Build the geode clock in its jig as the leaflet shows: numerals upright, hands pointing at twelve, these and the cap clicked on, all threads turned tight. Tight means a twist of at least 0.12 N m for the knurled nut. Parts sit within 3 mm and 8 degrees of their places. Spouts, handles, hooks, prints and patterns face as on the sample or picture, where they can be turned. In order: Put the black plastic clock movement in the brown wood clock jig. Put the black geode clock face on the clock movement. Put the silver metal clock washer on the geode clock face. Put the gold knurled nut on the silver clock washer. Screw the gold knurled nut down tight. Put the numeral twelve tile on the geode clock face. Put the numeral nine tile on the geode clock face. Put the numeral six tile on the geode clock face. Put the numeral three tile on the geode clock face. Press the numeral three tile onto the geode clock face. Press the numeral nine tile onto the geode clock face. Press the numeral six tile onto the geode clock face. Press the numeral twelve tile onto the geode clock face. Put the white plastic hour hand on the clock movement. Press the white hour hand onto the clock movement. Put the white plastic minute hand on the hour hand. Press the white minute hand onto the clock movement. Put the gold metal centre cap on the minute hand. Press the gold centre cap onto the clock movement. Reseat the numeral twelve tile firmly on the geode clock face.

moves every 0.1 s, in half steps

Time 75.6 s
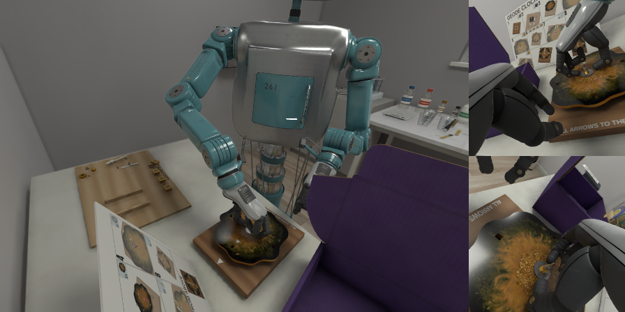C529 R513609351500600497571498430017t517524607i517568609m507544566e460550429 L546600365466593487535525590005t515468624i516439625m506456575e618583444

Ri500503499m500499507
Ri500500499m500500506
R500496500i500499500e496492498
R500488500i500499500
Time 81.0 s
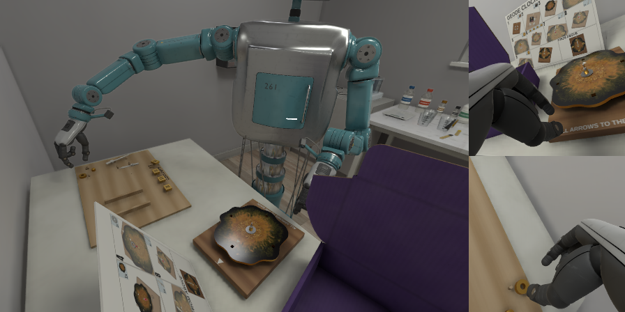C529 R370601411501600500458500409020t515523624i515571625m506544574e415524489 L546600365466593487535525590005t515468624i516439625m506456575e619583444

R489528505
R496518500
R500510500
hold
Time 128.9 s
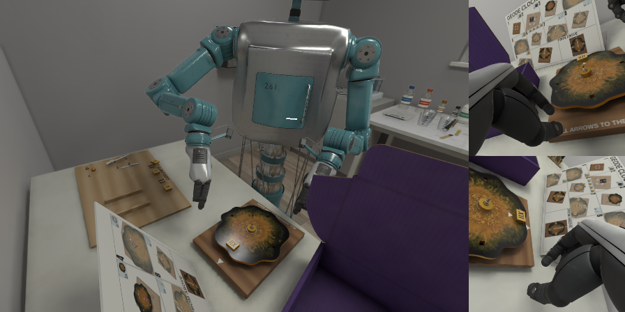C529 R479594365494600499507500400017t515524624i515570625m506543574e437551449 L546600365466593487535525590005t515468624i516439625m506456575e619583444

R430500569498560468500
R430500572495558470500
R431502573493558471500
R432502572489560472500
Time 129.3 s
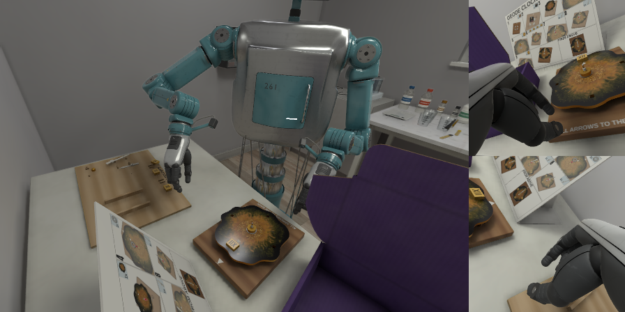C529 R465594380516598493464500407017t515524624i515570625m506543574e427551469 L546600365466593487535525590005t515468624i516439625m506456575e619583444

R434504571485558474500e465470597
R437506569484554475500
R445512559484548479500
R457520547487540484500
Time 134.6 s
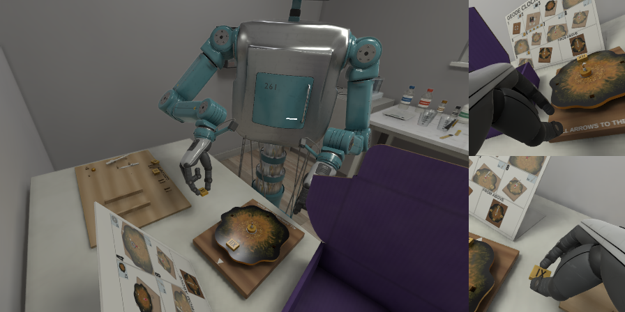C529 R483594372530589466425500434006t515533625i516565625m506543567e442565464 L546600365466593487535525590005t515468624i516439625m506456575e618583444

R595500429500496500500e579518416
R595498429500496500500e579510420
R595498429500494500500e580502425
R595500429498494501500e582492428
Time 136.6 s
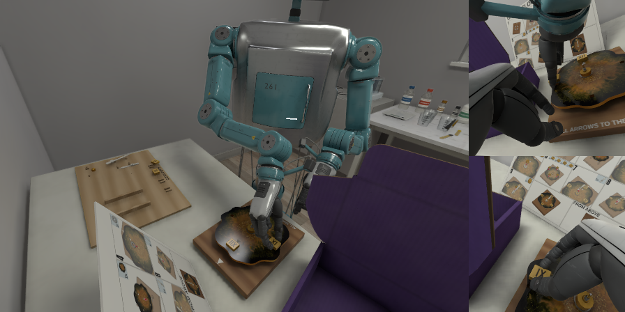C529 R527603340532590469430500428006t515533625i516565625m507544566e485563432 L546600365466593487535525590005t515468624i516439625m506456575e619583444

R502502503502500499500
R501504502
R500506500e498496497
R500508500e498496497
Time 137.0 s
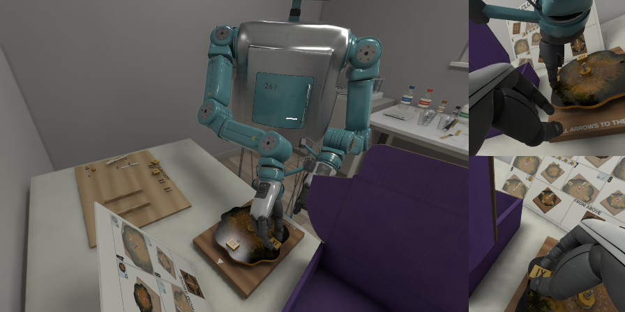C529 R527604341532590470431501428006t515533625i516565625m507544566e485563432 L546600365466593487535525590005t515468624i516439625m506456575e619583444

Re497496495
R500504500
hold
R500502500
hold
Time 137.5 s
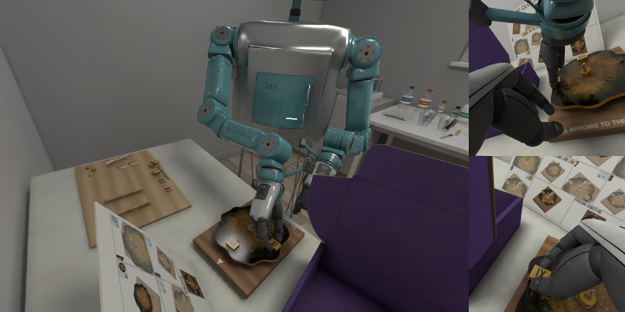C529 R527604341533590470431501428006t515533625i516565625m507544566e484562432 L546600365466593487535525590005t515468624i516439625m506456575e619583444

hold
Rt501504499i500497499
Rt500501500i500499500
Rt500499500i500501500
Rt500498500i500501500
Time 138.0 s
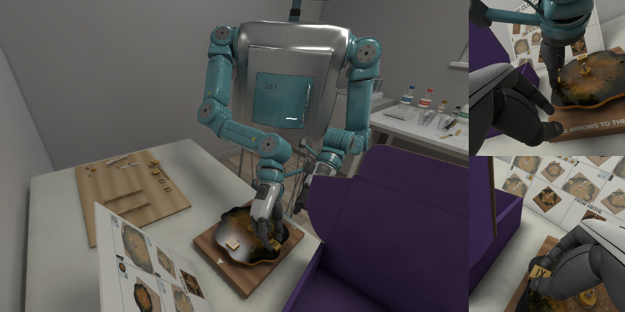C529 R527604341533590470431501428008t515532625i515565625m507544566e484562432 L546600365466593487535525590005t515468624i516439625m506456575e618583444

Rt500498500i500502500
Rt500497500i500503500
Rt500493500i500506500m500500501
Rt500492500m500500502
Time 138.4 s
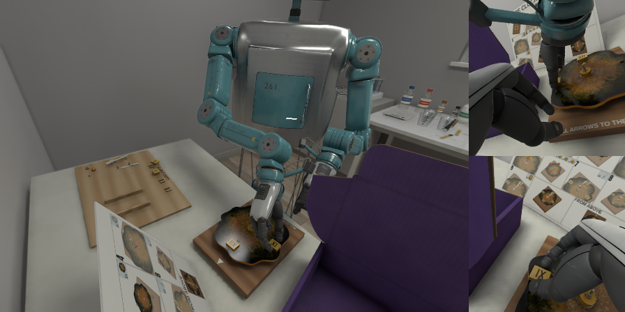C529 R527604341533590470431501428013t515529625i516569625m507544566e484562432 L546600365466593487535525590005t515468624i516439625m506456575e619583444

Ri500502500m500500505
Rm500500506
Rm500499505
Rm500500502
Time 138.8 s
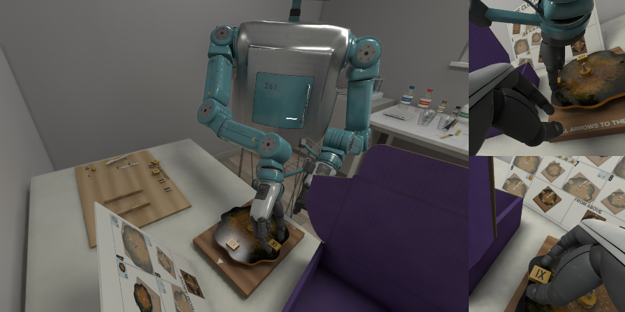C529 R527604341533590470431501428020t515523625i516571625m507544573e484562432 L546600365466593487535525590005t515468624i516439625m506456575e619583444

R500498500m500500502
R500492500 L500494500
R500482500e493492493 L500488500
R497470502501500502500 L500482500
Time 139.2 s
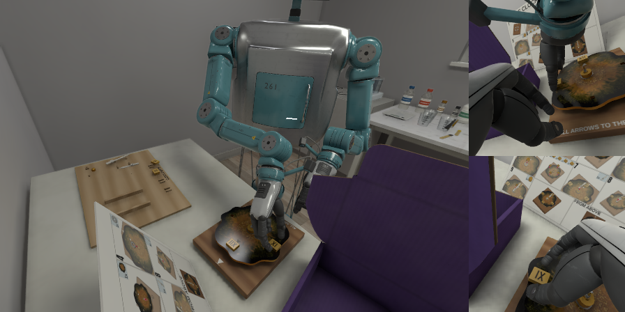C529 R527602341533590470431501428020t515523625i516571625m507544574e484562431 L546599365466593487535525590005t515468624i516439625m506456575e618583444

R491462508501496502500 L500480500
R479462519503490505500 L503478501502500503500
R467468531507482507500 L507480500504500507500
R450480544508474509500 L511488498506500513500
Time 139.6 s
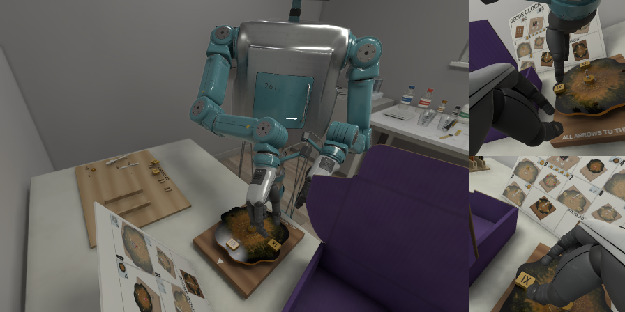C529 R523595345531592475436501423020t515523625i516571625m507544574e476561432 L547594365464593488534525591005t515468624i516439625m506456575e619583442

R437492557509466513500 L515496497508500516500
R426498569511460517500e395492540 L518502498510500520500
R419498577510456520500 L521506499510500522500
R415500582510454522500 L516512499508500519500
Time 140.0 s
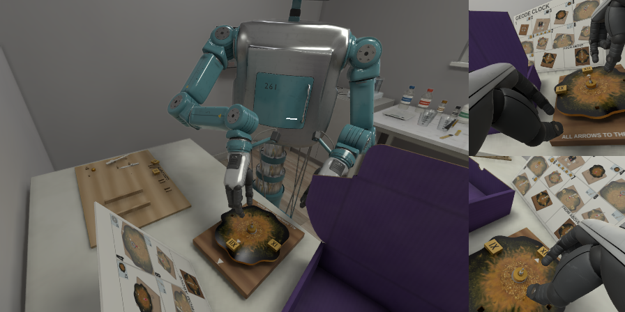C529 R507594359525596489459500409020t515523625i516571625m507544574e455560440 L550594365451587494531523592005t515468624i516439625m506456575e624582444

R416500583510454522500 L512516500506500513500
R416502583507454522500 L507518500505500508500
R416502583505454523500e406450575 L503518498
R414500584502452522500 L502516499
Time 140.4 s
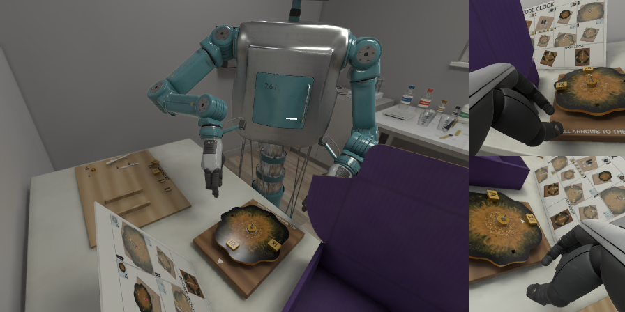C529 R489594377510599499492500400020t515523625i516571625m507544574e434552455 L551598365445584497529522593005t515468624i516439625m506456575e627582445

R414500584501452523500 L500512500
R415502586498454523500
R417502585497454521500
R415500586495454522500
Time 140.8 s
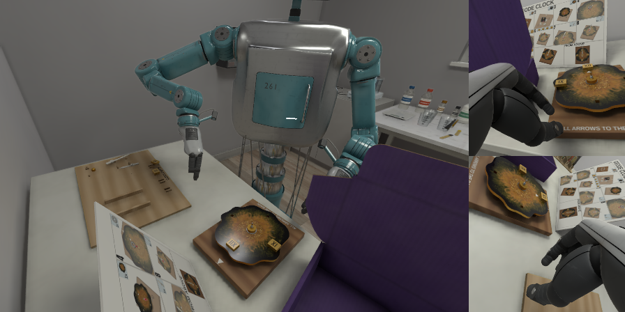C529 R470594396493600498527500404020t515523625i516571625m507544574e419538475 L551599365445584497529522593005t515468624i516439625m506456575e627582446

R414500589492454522500
R414502589490454521500
R417502585489456519500
R430502572491462515500
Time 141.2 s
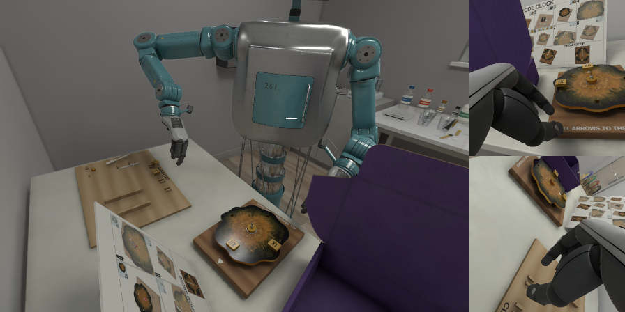C529 R452594414481597486557500418020t515523625i516571625m507544574e414516496 L551599365445584497529522593005t515468624i516439625m506456575e627582446

R441502560492470513500
R448502553492472510500
R459500543493476507500
R469500530493484507500
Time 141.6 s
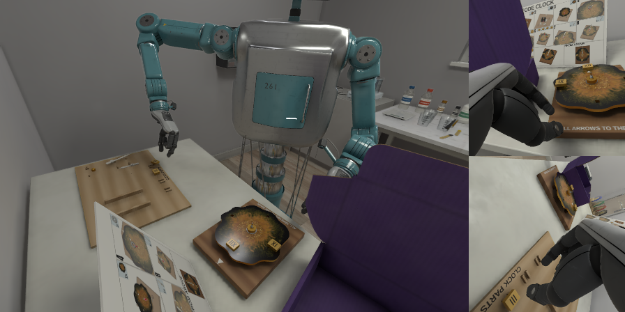C529 R440594425478594476573500432020t515523625i516571625m507544574e416502504 L551599365445584497529522593005t515468624i516439625m506456575e627582446

R475502521494488506500e505480508
R477504520496488505500e506498520
R477502520498488504500e507508526
R480502520497488502500e509512532
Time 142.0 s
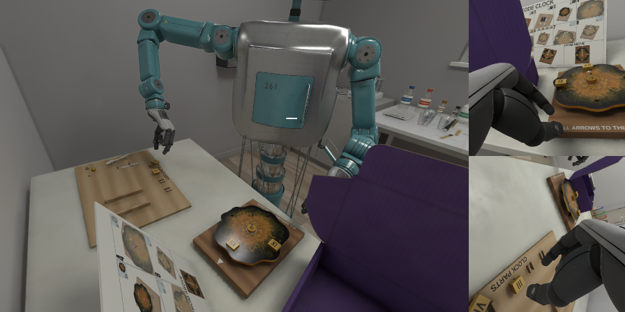C529 R435595430476593471578501438020t515523625i516571625m507544574e417500507 L551599365445584497529522593005t515468624i516439625m506456575e627582446

R480502520495488503500e509510532
R476508525495488503500e509510528
R468520535493482504500
R463528536492480505500
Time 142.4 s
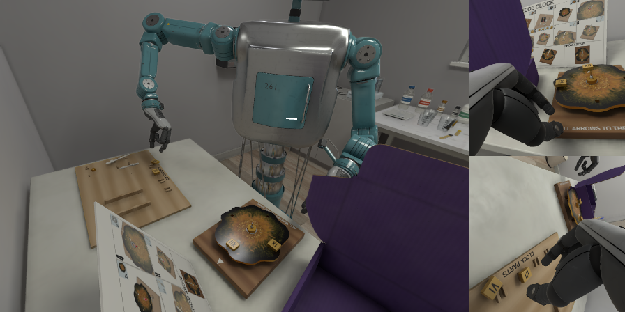C529 R430597435477591465584500446020t515523625i516571625m507544574e419503514 L551599365445584497529522593005t515468624i516439625m506456575e627582446

R474532526493486504500
R486532516497492502500e500528504
R494526506e500526504
R498516501e499514498
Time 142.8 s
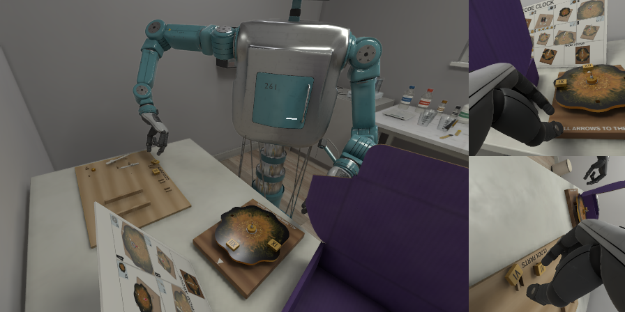C529 R426603439479589460588499452020t515523625i516571625m507544574e420508517 L551599365445584497529522593005t515468624i516439625m506456575e627582446

hold
hold
R500500500
hold
R500502500t500499500i500501500
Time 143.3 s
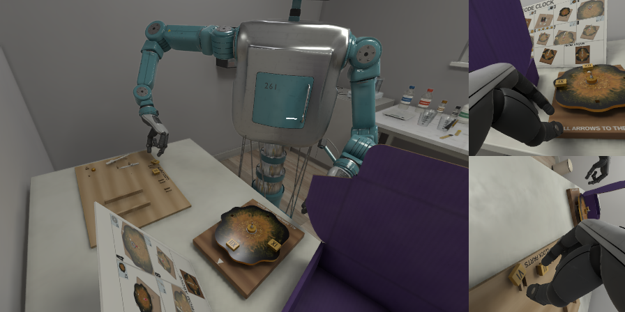C529 R426604439478589460588500452020t515523625i516571625m507544574e420509516 L551599365445584497529522593005t515468624i516439625m506456575e627582446

R500508500
R499514498500498500500
R499522498
R500526500
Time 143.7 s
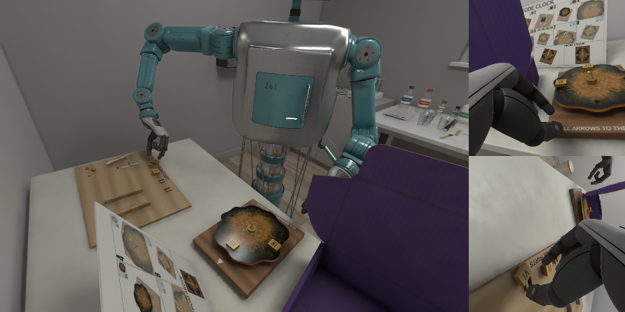C529 R426607439479589460588500453021t515522625i516572625m507544574e419510515 L551599365445584497529522593005t515468624i516439625m506456575e627582446

R501528502
R500526500
R500520500
R500514500e501510497
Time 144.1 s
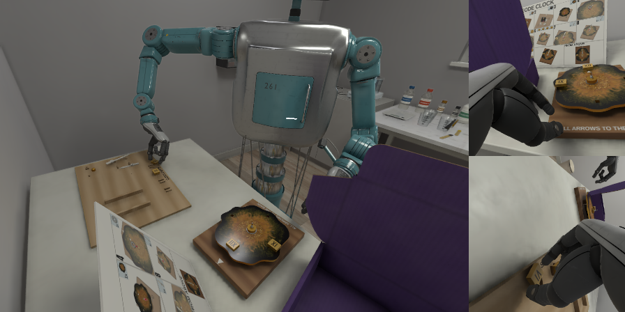C529 R426612439479589460588500453021t515522625i516572625m507544574e418513512 L551599365445584497529522593005t515468624i516439625m506456575e627582446

Re504508502
hold
hold
R500502500501500502500
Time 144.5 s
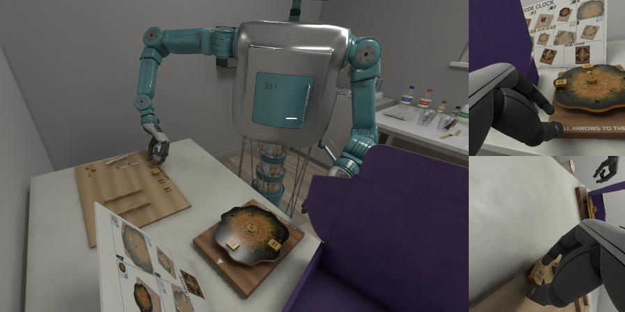C529 R426613439479589460588500453021t515522625i516572625m507544574e418514512 L551599365445584497529522593005t515468624i516439625m506456575e627582446

R500500500
hold
hold
Rt500506500i499496500
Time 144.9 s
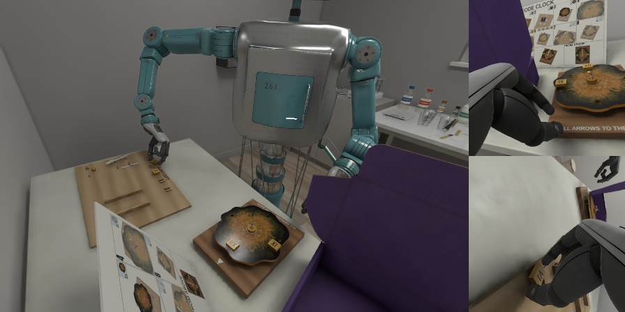C529 R426613439478589460588501453021t515522625i516572625m507544574e418514512 L551599365445584497529522593005t515468624i516439625m506456575e627582446

Rt500507500i499495500
Ri500495500
Rt500506500i500495500
Rt500505500i500494500
